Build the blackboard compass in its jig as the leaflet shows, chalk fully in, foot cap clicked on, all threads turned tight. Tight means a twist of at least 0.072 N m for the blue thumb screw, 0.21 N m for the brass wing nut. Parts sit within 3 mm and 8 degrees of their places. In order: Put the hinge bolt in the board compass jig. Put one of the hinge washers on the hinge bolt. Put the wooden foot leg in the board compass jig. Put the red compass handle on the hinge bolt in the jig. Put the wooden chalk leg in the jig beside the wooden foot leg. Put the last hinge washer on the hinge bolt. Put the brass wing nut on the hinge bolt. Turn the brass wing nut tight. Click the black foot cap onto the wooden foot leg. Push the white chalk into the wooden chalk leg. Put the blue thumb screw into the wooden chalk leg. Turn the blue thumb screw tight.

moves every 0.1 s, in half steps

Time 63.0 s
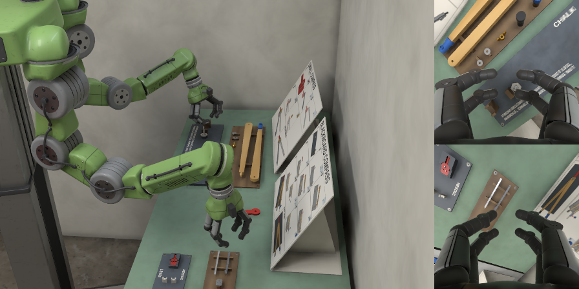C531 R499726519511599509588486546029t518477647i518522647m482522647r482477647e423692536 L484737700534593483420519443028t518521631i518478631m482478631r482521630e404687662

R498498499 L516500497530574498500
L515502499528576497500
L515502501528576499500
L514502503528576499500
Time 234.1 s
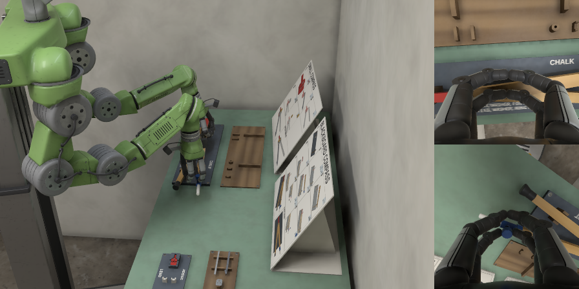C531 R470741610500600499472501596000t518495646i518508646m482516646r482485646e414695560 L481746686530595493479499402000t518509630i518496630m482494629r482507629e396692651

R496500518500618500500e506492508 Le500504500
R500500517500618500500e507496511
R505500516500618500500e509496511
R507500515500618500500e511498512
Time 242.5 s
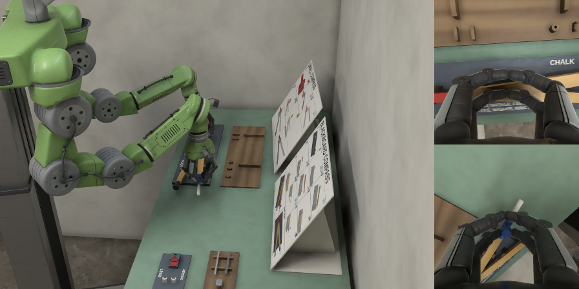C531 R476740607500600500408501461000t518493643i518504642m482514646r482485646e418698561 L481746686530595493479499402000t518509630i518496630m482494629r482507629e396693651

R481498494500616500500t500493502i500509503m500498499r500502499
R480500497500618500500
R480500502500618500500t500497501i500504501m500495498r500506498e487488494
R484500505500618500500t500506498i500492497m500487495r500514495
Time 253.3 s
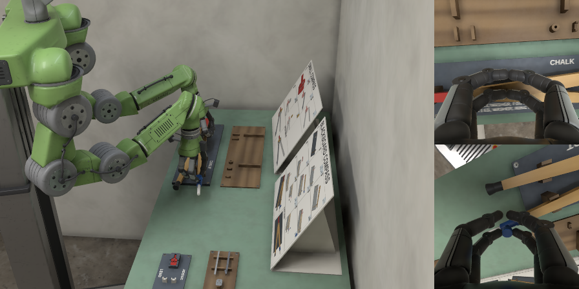C531 R471741613501600499555500583007t518486645i518509644m482517646r482485646e415694562 L481746686530595493479499402000t518509630i518496630m482494629r482507629e396694651

R513500511503620499500t500506497i500492496m500483493r500515494 Li500502498
R514500509503618499500t500516492i500478488m500472486r500526487e511490510
R515500505502618501500t500518491i500476486m500469483r500530484e514498509
R516500503500618500500t500512495i500484491m500471485r500528486e514494509 Li500502499m500502500e500506500
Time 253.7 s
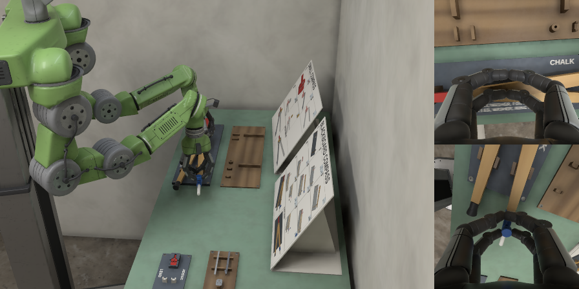C531 R474741615500600499599500514000t518492642i518502641m482514645r482485645e418692564 L481746686530595493479500402000t518508630i518496630m482493629r482506629e396694651

R517498500500618500500t500504498i500493497m500480491r500519492e513496506
R516498495501616498500t500497501i500503502m500490497r500509497e508502503 Le500494500
R515498493501618498500t500492502i500510504m500498499r500502499
R514498490501618498500t500493502r500503499e505488498
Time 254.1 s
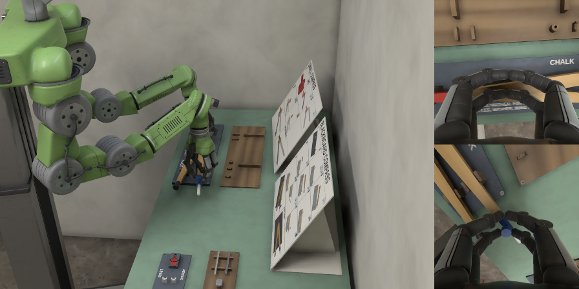C531 R477741614500600499577500436004t518487644i518507643m482515646r482483646e420691565 L481746686530595493479499402000t518508630i518495630m482494629r482507629e396693651

R512500485501618498500t500501500i500501500m500490496r500510496e502498494
R509500486501604498500t500512495i500484492m500478490r500522490e500500494 Le500504500
R505500491500562500500t500519491i500474485m500470484r500531484
R501498496500524500500t500515493i500479488
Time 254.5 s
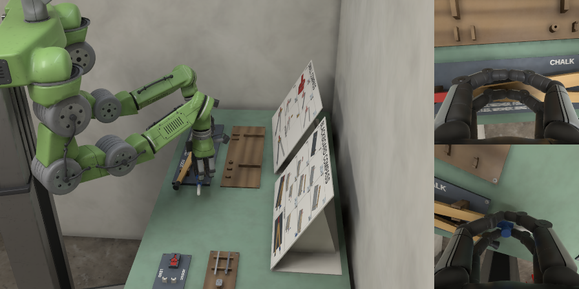C531 R479741612499600500529500404000t518492642i518502641m482513645r482484645e420690564 L481746686530595493479500402000t518508630i518495630m482494629r482507630e396693651

Rt500508497i500488494m500477489r500525489
Rt500501500i500498500m500486495r500515495
Rt500498501i500502501m500490496r500512496 Lm500501499
Rt500494501i500508502m500495498r500507498
Rt500488503i500516504m500503500r500499500
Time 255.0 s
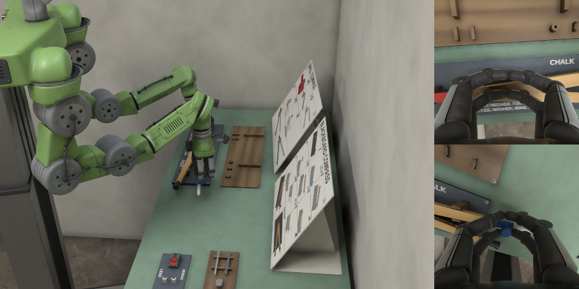C531 R479741612499600500527500404000t518489643i518505642m482514646r482484646e420690564 L481746686530595493479500402000t518508630i518495630m482494629r482506629e396693651

Rt500487503i500519505m500507501r500495501
Rm500508501r500494501
Rr500495501
Rt500499500i500502500m500503500r500497500
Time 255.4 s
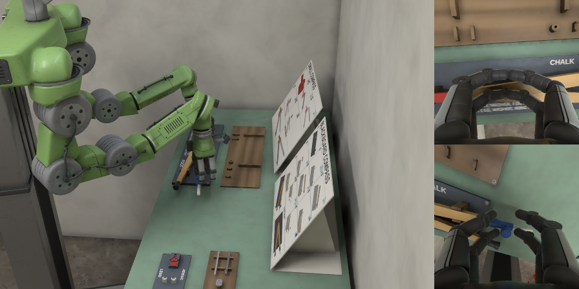C531 R479741612500600500528500404030t518477646i518523647m482521647r482478647e420690564 L481746686530595493479499402000t518508630i518495630m482493629r482506629e396693651

Rr500499500 Lr500499500
R497500501500484500500t500501500
R496500507500444500500r500501500
R492500512500404500500i500499500
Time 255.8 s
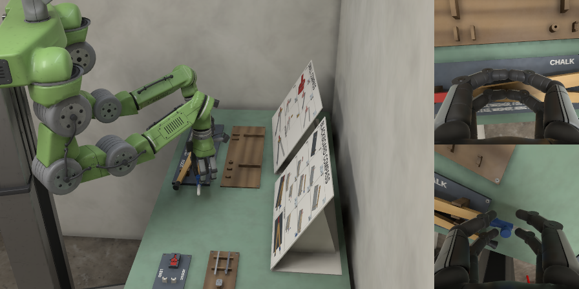C531 R479741612500600499536500407030t518477646i518523647m482522646r482477647e420690565 L481746686530595493479499402000t518508630i518495630m482493629r482506629e396693651

R487498513500386500500e498522506
R484498509500382500500e498526506 Le500498500
R483498507500382500500
R482498504500382500500
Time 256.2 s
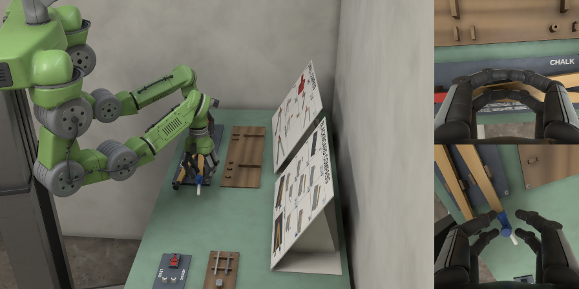C531 R476740615501600499596499470029t518478646i518522647m482522646r482478647e420695565 L481746686530595493479499402000t518508630i518495630m482493629r482507629e396693651

R481502500500382500500
R480500495499382502500
R482500492497384501500
R485500488500382500500e489510490
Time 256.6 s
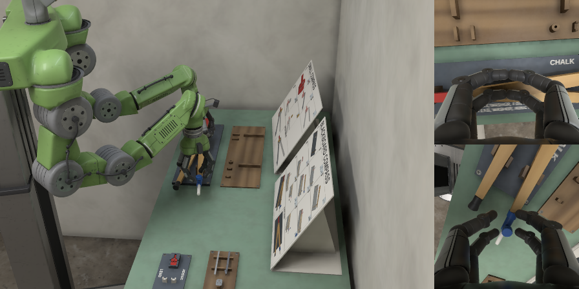C531 R472741614501600499586500551028t518478646i518522647m482522646r482478647e417699564 L481746686530595493479499402000t518508630i518495630m482493629r482507629e396693651

R486500487500382500500e487504487
R489498483500382500500e489502488
R493500483498382499500e491504489
R498500482498382499500e493502489
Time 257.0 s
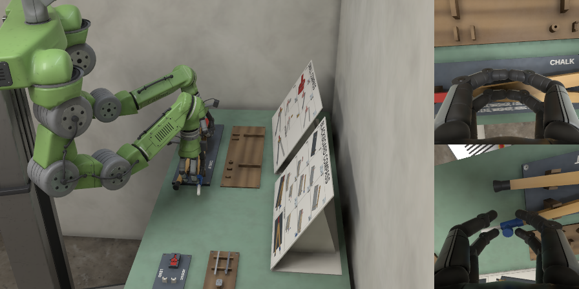C531 R470741611502600500520499598028t518478646i518522647m482522646r482478647e415700562 L481746686530595493479499402000t518508630i518495630m482493629r482506629e396693651

R500500481497382501500e497498490
R502500482499382502500e499498491
R508498484500382500500e502500494
R512498485500382500500
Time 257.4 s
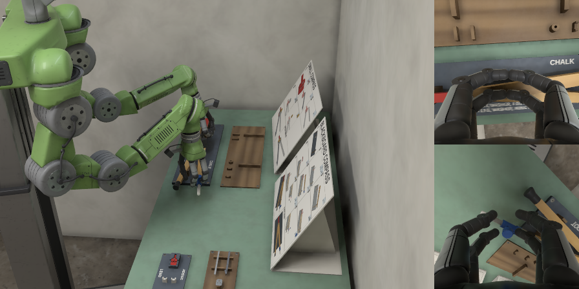C531 R471741608501600501449500586028t518478646i518522647m482522646r482478647e414700560 L481746686530595493479499402000t518508630i518495630m482493629r482507629e396693651

R513500487498382499500e506500500
R515500493498382499500e510498501
R516498495500382500500e511498504
R516500497500382500500e513500506 Lt500498499
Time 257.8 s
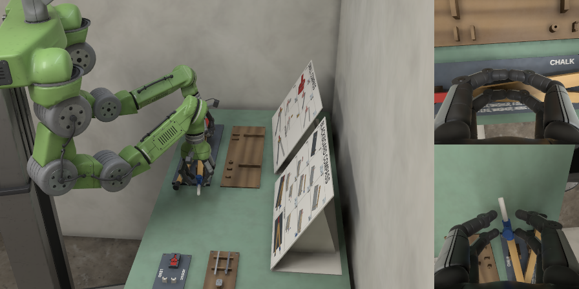C531 R474741606500600501400500509028t518478646i518522647m482522646r482478647e416700560 L481746686530595493479499402000t518508630i518495630m482493629r482506629e396693651

R516498501501382498500e513496506
R515500505501382498500e514496509 Lm500502500
R514498509500380500500e513500511
R511498512500382500500
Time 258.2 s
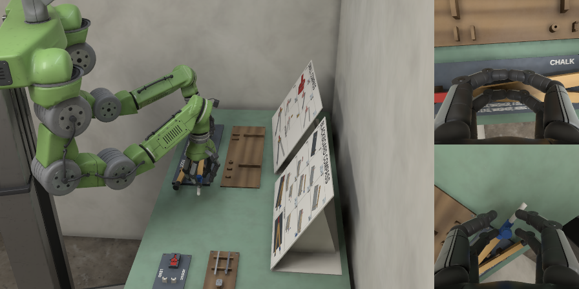C531 R478741607499600501426500432028t518478646i518522647m482522646r482478647e419699562 L481746686530595493479500402000t518508630i518495630m482494629r482507629e396693651

R507498515501382498500
R505498516501382498500
R500500517501382498500
R496498518500398500500
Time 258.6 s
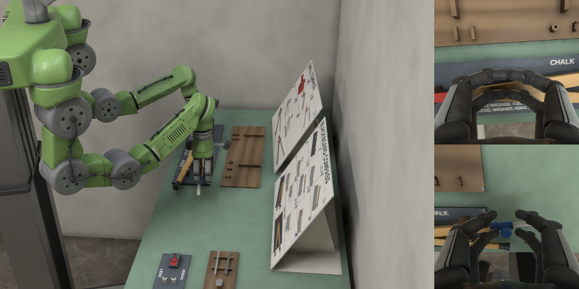C531 R479741611499600500501500400028t518478646i518522647m482522646r482478647e422702565 L481746686530595493479499402000t518508630i518495630m482494629r482507629e396693651

R496498511500440500500
R499498504
R498500499500498500500
hold
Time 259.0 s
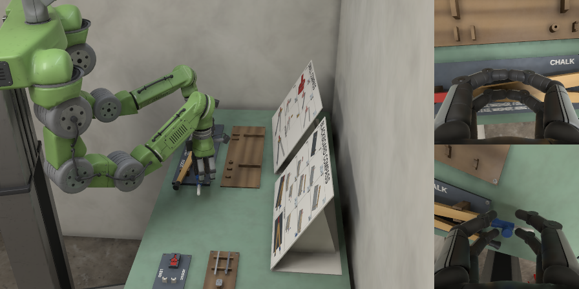C531 R479741612499600500528500404028t518478646i518522647m482522646r482478647e423705567 L481746686530595493479499402000t518508630i518495630m482494629r482507629e396693651

Rt500503500i500496500m500496500r500504500
Rt500504500i500495500m500495500r500505500
Rt500504500i500494500r500505500
Rt500504500i500494500m500495500r500505500 Lm500501500
Rt500504500m500495500r500504500
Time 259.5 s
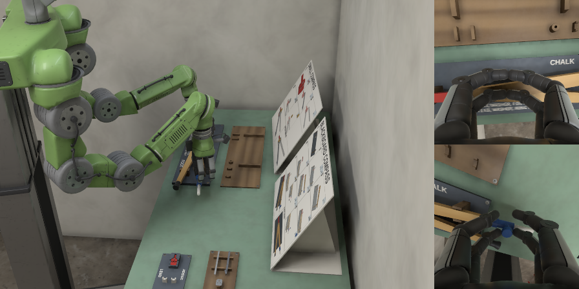C531 R479741612499600500527500404018t518482646i518516647m482518647r482483647e423705567 L481746686530595493479499402000t518508630i518495630m482494629r482507629e396693651

Rt500504500
Rt500502499i500494498m500494498r500507498
Rt500507497i500486494m500485494r500515494
Rt500511494i500481490m500479490r500522489
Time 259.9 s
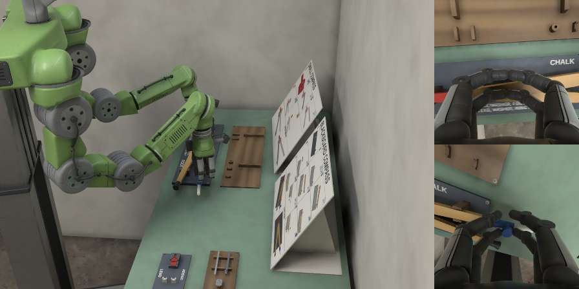C531 R479741612499600500527500404007t518487645i518509645m482516647r482485647e423705567 L481746686530595493479499402000t518508630i518495630m482494629r482507629e396693651

Rt500510496i500485493m500480491r500520491
R499498496501512498500t500505498i500494497m500482492r500518492
R502498488501554498500t500497501i500504502m500493497r500508497
R502498482500594500500t500494502i500508503m500497499r500504499
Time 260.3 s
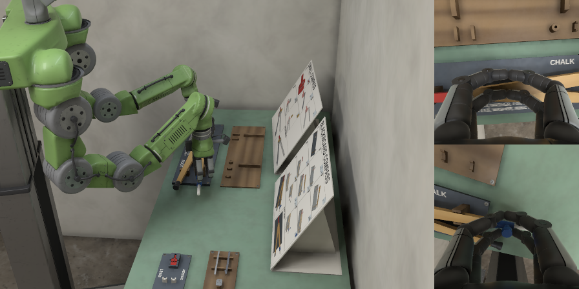C531 R479741612500600500513500401000t518491644i518503642m482515646r482485646e423705566 L481746686530595493479499402000t518508630i518495630m482494629r482507629e396693651

R499498478500614500500i500507503
R494500479500618500500t500499500i500501500m500492497r500510496
R492500480500618500500t500508497i500489495m500483493r500519492e481470481
R489500483500618500500t500515493i500480489m500474487r500528486 Le500506500
